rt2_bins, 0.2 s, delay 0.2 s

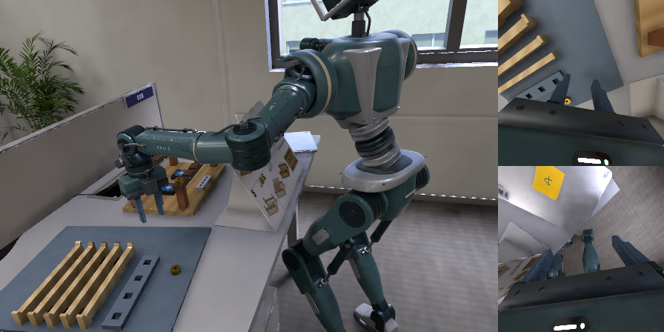R 326 -133 209, 0 0 -100, 0 -100 0, 110. L 199 649 111, -1 0 -100, -1 -100 0, 40. Base. Camera -602 930 605, 71 -55 -43, -64 -76 -9

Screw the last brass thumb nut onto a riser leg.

0 128 128 128 128 128 128 0 107 131 122 128 128 178 161 128 128 128
